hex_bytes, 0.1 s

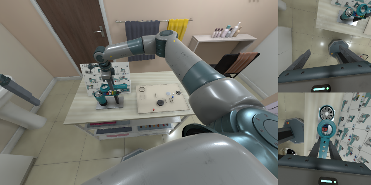R -201 530 468, 1 100 -1, -8 1 100, 36. L -464 309 164, 0 100 0, 91 0 41, 128. Base. Head -24 52. Camera 1584, 0 79 61, 100 0 0

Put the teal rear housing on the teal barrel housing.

8B97EA823800800800FFD800800800800800800000800800800800800
